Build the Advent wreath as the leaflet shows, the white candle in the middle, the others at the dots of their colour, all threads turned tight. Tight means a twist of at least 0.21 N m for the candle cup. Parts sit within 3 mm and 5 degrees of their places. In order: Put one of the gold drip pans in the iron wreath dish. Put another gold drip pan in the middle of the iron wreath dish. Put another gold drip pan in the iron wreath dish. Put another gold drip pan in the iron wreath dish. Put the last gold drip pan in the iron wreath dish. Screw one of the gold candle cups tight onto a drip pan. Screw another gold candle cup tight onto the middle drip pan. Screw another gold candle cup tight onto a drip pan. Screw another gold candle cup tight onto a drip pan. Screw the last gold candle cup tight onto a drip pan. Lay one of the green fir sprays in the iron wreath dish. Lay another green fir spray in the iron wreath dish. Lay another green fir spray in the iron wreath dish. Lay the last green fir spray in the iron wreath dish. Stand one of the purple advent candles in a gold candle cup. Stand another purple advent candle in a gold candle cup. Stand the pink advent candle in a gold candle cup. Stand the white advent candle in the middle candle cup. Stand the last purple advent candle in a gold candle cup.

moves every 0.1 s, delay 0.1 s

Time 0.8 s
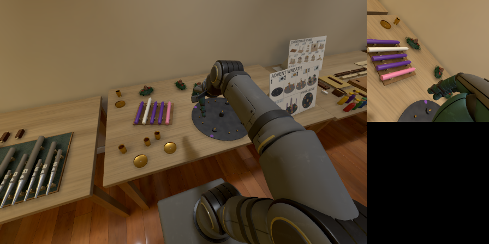C548 R512590354500600500466500594081t513490603i518589604m503590605e538549253 E480548

hold
hold
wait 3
R500497501
R500492501e500492500
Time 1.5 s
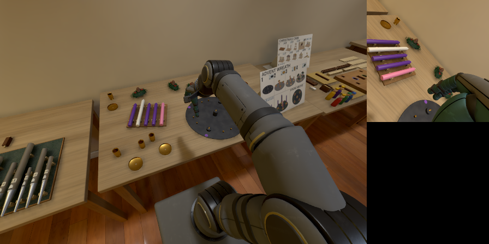C548 R508590354500600500463500593081t513490603i518589604m503590605e538549255 E478548

R500483501e500483500
R500474501e500475500
R500467501e500472500
R500467501e500472500
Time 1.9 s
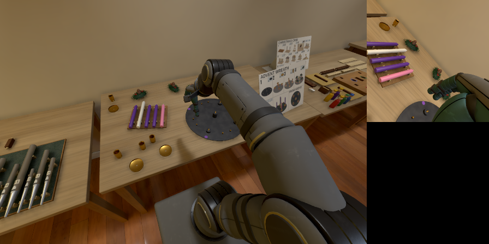C548 R508589354500600500463500593081t513490603i518589604m503590605e538551255 E478548

R500470501e500472500
R500471501e500472500
R500472501e500472500
R500472501e500472500
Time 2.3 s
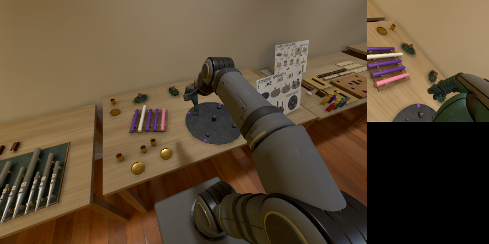C548 R508588354500600500463500593081t513490603i518589604m503590605e538551255 E478548

R500473501e500472500
R500472501e500472500
R500474501e500472500
R500478501e500472499
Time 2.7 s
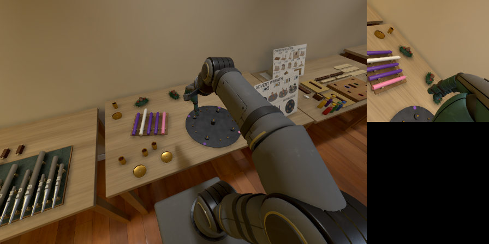C548 R508588354500600500463500593081t513490603i518589604m503590605e538550255 E478548

R500486501e500479499
hold
hold
hold
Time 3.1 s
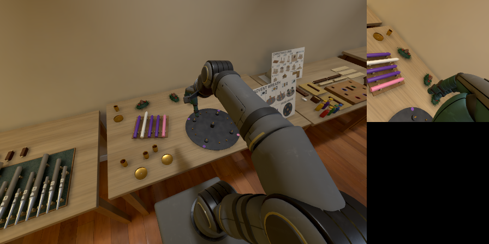C548 R508590354500600500463500593081t513490603i518589604m503590605e537550255 E478548

hold
R492505506t500503501i500497501m500496500
R481511513500499500500t500507502i500496501m500497500
R466521522500498500500t500502501i500498501m500498500
R454529528500496500500t500506501i500495501m500498500
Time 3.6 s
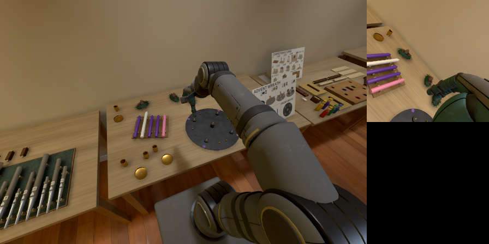C548 R505592356500600500463500593081t513493604i518586605m503587605e537549256 E478548

R444536531500495500500t500499500i500501500m500499500
R439542532500495500500i500501500
R436546530500494500500i500502500
R435549527500494501500
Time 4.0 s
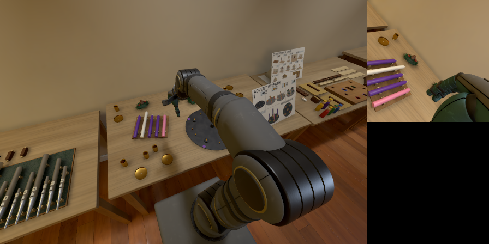C548 R488603365501600500458501591080t513494605i518586605m503586605e530546268 E478548

R435552522501493501500
R435555517501492501500
R437558511501491501500
R439560504500490501500
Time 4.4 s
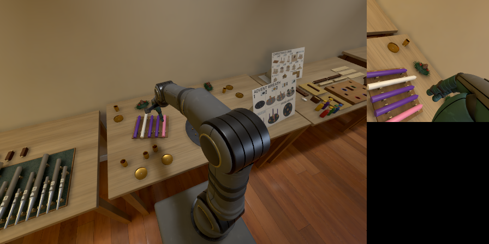C548 R468619372501600500451501587080t513493604i518586605m503586605e520546284 E478548

R443563494500489501500
R447564484500489501500
R455564471501488501500
R463563459501487501500
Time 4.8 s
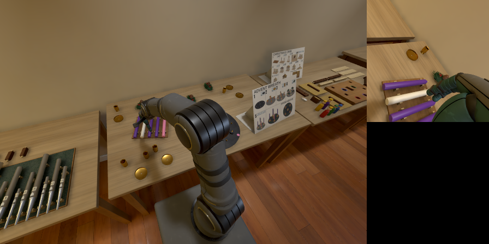C548 R450639370500600499442501581080t513493604i518586605m503586605e509552296 E478548

R474560448501486500500
R484556440500486500500
R493550433500487500500
R500545430499487500500
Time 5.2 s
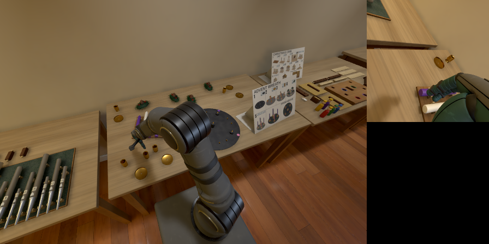C548 R441658354501600500430500572080t513493604i518586605m503586605e501555298 E478548

R505539432499488501500
R508534439499488500500
R507528453500490500500
R503523468500492500500
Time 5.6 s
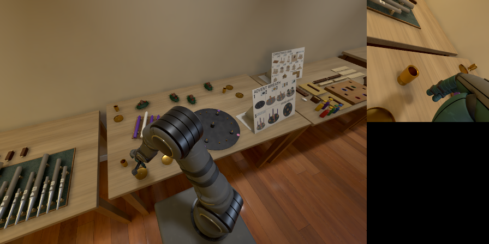C548 R442671334500600500421500562080t513493604i518586605m503586605e497556296 E478548

R501515482
R500508492499497500500
hold
hold
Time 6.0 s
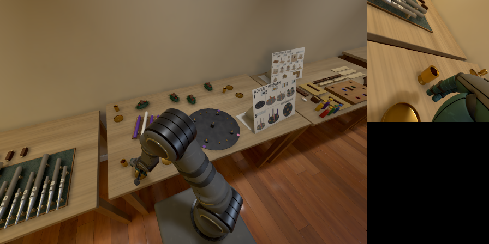C548 R442676327500600500418500557080t513493604i518586605m503586605e494558296 E478548

hold
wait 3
R501499502
hold
hold
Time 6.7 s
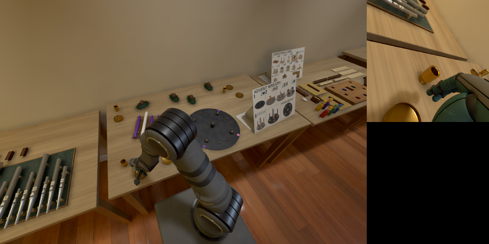C548 R442676327500600500418501557080t513493604i518586605m503586605e494558296 E478548

hold
hold
R501508501
R500517501
R500524501
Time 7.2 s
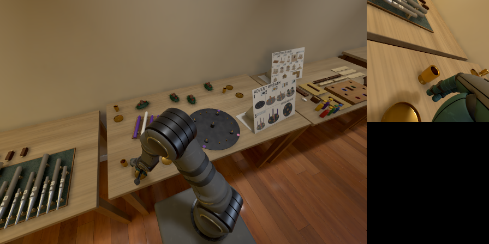C548 R442676328500600500418501557080t513493604i518586605m503586605e494558296 E478548

R500527500t500503500i500498500m500497500
R500525500t500509500i500492500m500492500
R501522500t500511500i500489500m500488500
R501514501t500503500i500499500m500499500
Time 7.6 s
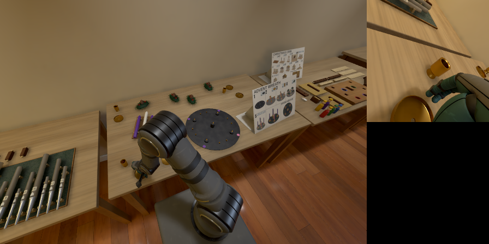C548 R442685328501600499418501557070t513498605i518580606m503581605e489563300 E478548

R501507501t500506500i500497500m500499500
Rt500507501
Rt500510500i500493500m500497500
Rt500510500i500493500m500495500
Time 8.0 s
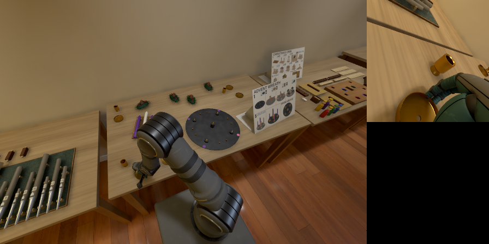C548 R442687328500600500418500557064t513502605i518578605m503579605e487566302 E478548

R501501500500500500500t500511500i500492500
Rt501512500i500491500m500493500
Rt501514500i499490501
Rm500493500
R502495501
R503485503500502500500
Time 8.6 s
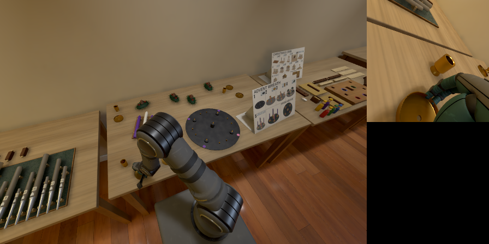C548 R442687328500600500418500557062t512503605i518577606m503578605e486566301 E478548

R508473512500505500500
R518463525500511500500
R531460538500518500500
R542461547500523500500
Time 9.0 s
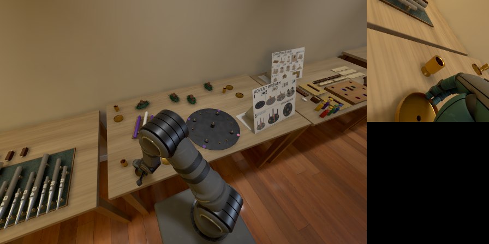C548 R444681331500600500420500560062t513503605i517577606m503577605e491562299 E478548

R551466551499526500500
R557472553499528500500
R562478552500529500500
R565484550500530499500
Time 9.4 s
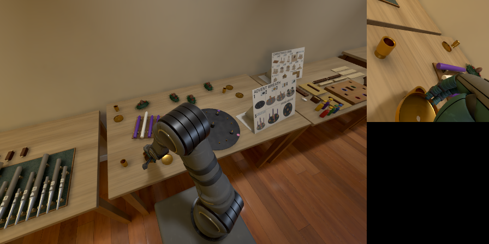C548 R458670346500600500439500579062t513503605i517577606m503577605e501555297 E478548

R567489548500531499500
R570494546500532499500
R572499543500533500500
R574503540501533500500
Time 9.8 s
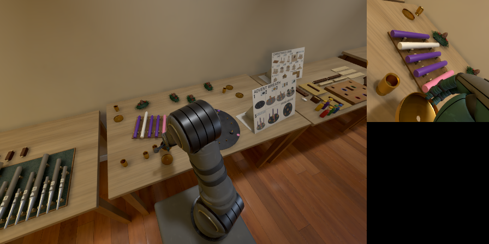C548 R479665361500600499468501595062t513503605i517577606m503577605e506553297 E478548

R576506537501534499500
R576509534501535499500
R577513530500536499500
R578516526500538499500
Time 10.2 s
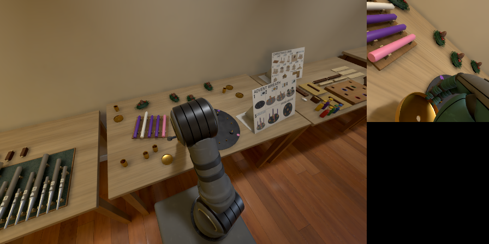C548 R502667373500600499505501600062t513503605i517577606m503577605e505555302 E478548

R575518520500537499500
R569519513501535499500
R557518506501531499500
R543517501501524499500
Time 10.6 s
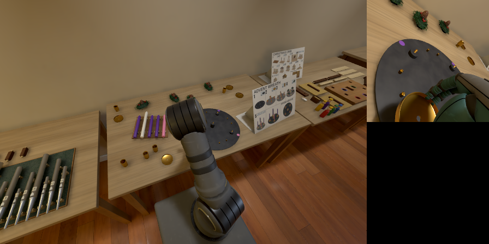C548 R526672380499600499543501590062t513503605i517577606m503577605e501562311 E478548

R528514499501517499500
hold
R507504499
hold
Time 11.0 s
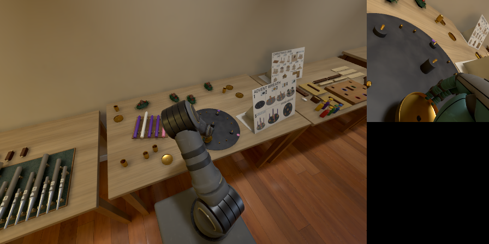C548 R537677380500600500562500578062t513503605i517577606m503577605e498569316 E478548

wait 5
R500500500
hold
hold
R499501500
R498502501
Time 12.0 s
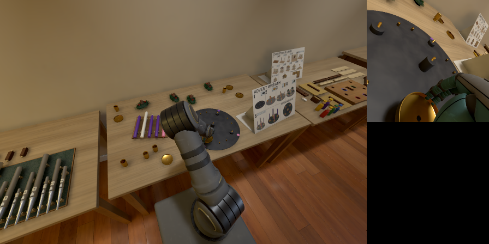C548 R538677379500600500563500578062t513503605i517577606m503577605e498569316 E478548

R498504502
R499505502
R500507501
R500507500
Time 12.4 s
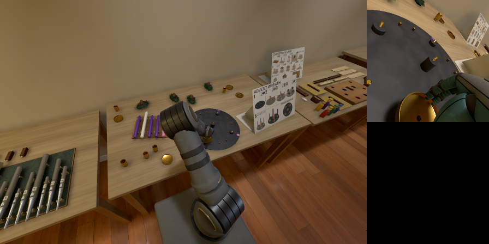C548 R537678380500600500563500578062t513503605i517577606m503577605e497570316 E478548

R500508500
R500508500t500515500i500490500
R501508500
R501506500
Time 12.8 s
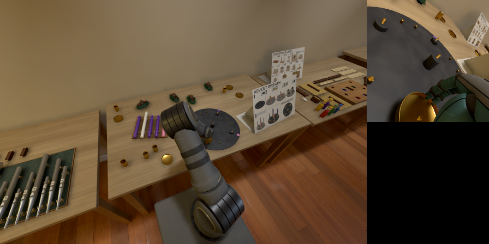C548 R537681380500600500563500578062t513503605i517577606m503577605e497571318 E478548

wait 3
R500501500t500512500i500493500m500496500
R500500500t500504500i500498500m500499500
Rt500499500i500501500m500501500
R500499500t500499500i500501500m500501500
Rt500498500i500502500m500502500
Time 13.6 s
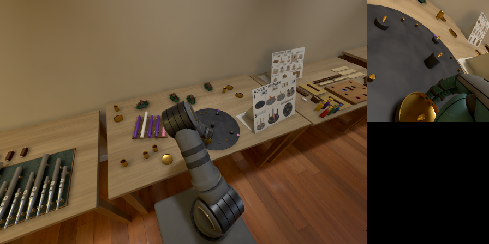C548 R537682380500600500563500578064t512501604i518578605m503578605e498572319 E478548

Rt500498500i500502500m500503500
Rt500494500i500506500m500506500
Rt500494500i500506500m500506500
Rm500505500
Rt501498500
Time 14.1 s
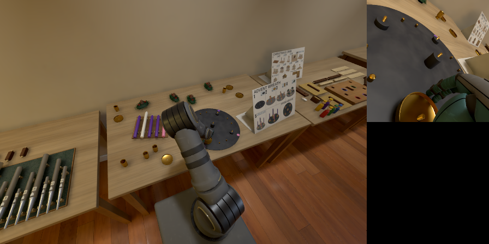C548 R537682380500600500563500578077t512495604i518585605m503584605e498572318 E478548

R499494500
R496484498
R484474493500497500500
R465469484499493500500
